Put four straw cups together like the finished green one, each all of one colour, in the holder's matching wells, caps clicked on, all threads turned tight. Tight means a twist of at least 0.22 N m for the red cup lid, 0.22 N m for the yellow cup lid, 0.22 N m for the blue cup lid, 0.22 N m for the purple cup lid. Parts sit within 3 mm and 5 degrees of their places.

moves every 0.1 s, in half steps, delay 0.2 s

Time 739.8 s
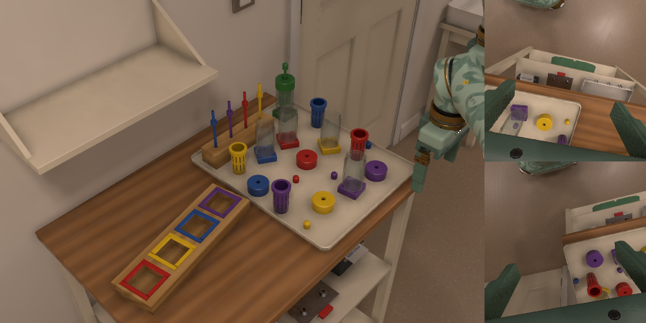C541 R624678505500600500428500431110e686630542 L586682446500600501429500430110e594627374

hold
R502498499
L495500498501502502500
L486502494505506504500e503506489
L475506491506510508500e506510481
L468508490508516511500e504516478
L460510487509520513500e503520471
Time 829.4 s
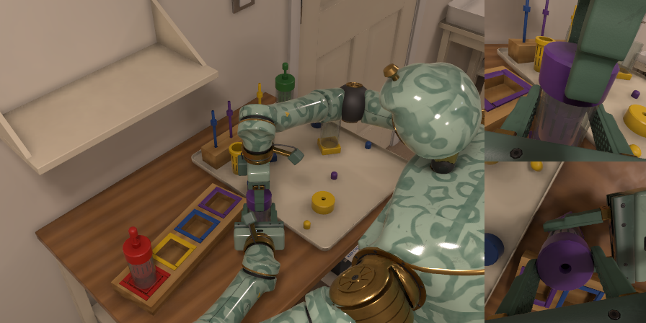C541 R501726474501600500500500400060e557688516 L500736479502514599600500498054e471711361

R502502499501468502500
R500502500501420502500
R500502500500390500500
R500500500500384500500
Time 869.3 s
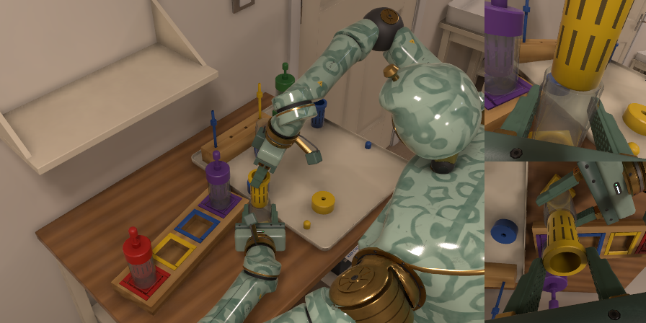C541 R501709473468594512465500406048e568643517 L500735478502514599600500498054e471711360

R500550500
R502548499
R502544499
R502536499
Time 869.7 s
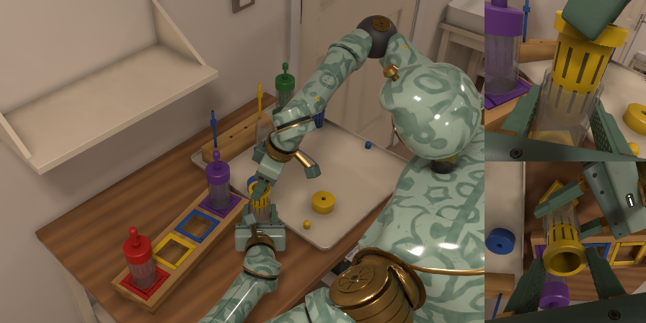C541 R501718473468594512465500406048e566647518 L500735478502514599600501498054e471711360

R500520500
R500506500
hold
hold
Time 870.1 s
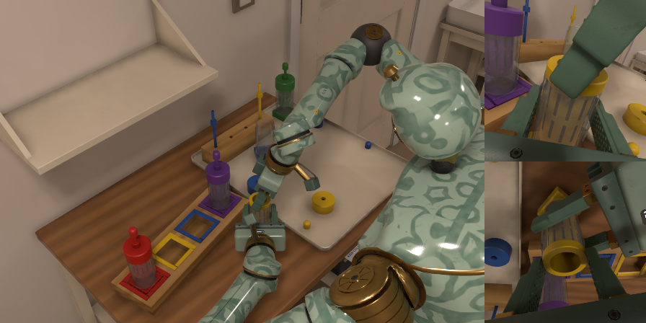C541 R501725473468594512465500406048e564651518 L500736478502514599600501498054e471711360

R500502500500500500516
hold
hold
hold
R508484503500498500500
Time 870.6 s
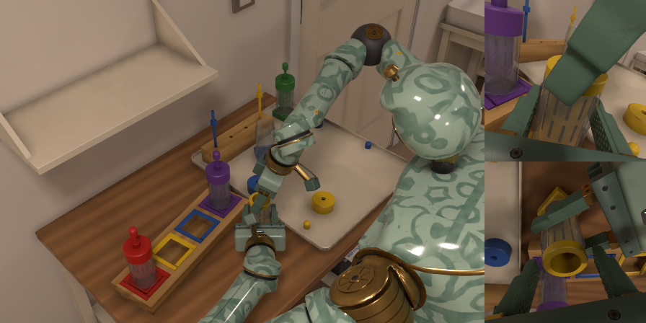C541 R501726473468594512465500406064e564651518 L500736478502514599600501498054e471711360

R515460508501496497500
R538460521500492491500
R568488539499484485500
R587518550499478480512
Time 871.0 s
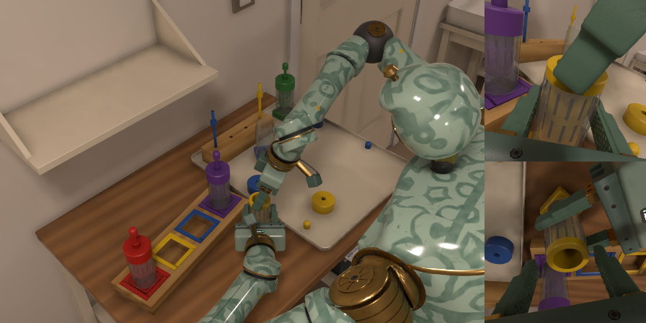C541 R503720475469594512467501406064e568647520 L500735478502514599600501498054e471711360

R593536553500474478500
R591542549499472476500
R588546549497472477500
R586554548495474478500
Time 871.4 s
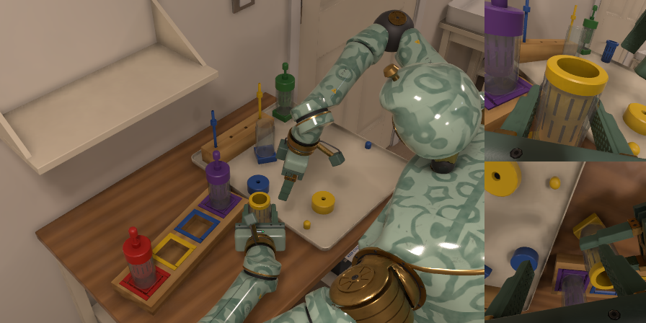C541 R521725485481598507484503401076e583649530 L500736478502514599600501498054e471711360

R581560543496476479500
R565562534497480481500
R541558522498486488500
R519542510498492492500
